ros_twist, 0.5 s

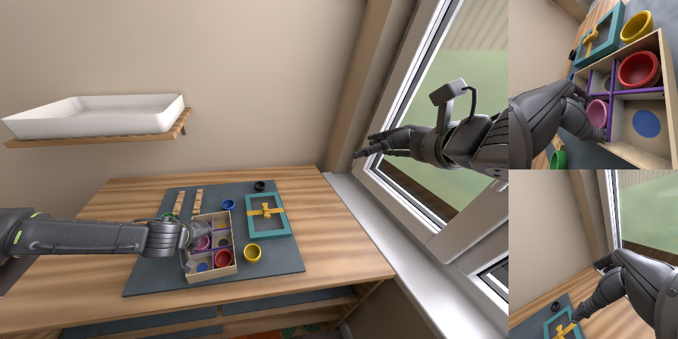R 427 -290 385, 64 49 -59, 61 -79 0, 81, tips 13 -10 103, 18 89 104, 3 90 105, -11 90 102, -24 88 86. L 467 116 46, 16 17 -97, -74 67 0, 35, tips 12 -7 105, 12 -70 106, 5 -38 52, -8 -35 47, -19 -35 42. Base. Camera 139 -12 554, 81 -11 -58, -13 -99 0

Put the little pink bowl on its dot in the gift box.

right_twist: {linear: {x: 0.000, y: 0.000, z: 0.000}, angular: {x: 0.00, y: 0.00, z: 0.00}}
right_gripper: {position: 0.081}
right_thumb: {thumb_x: 0.000, thumb_y: 0.000, thumb_z: 0.000}
right_index: {index_x: 0.000, index_y: 0.000, index_z: 0.000}
right_middle: {middle_x: 0.000, middle_y: 0.000, middle_z: 0.000}
right_ring: {ring_x: 0.000, ring_y: 0.000, ring_z: 0.000}
right_little: {little_x: 0.000, little_y: 0.000, little_z: 0.000}
left_twist: {linear: {x: -0.001, y: -0.001, z: 0.047}, angular: {x: 0.00, y: 0.00, z: 0.00}}
left_gripper: {position: 0.039}
left_thumb: {thumb_x: -0.001, thumb_y: 0.002, thumb_z: 0.000}
left_index: {index_x: 0.001, index_y: -0.004, index_z: 0.000}
left_middle: {middle_x: 0.000, middle_y: 0.000, middle_z: 0.000}
left_ring: {ring_x: 0.000, ring_y: 0.000, ring_z: 0.000}
left_little: {little_x: 0.000, little_y: 0.000, little_z: 0.000}
cmd_vel: {linear: {x: 0.000, y: 0.000}, angular: {z: 0.000}}
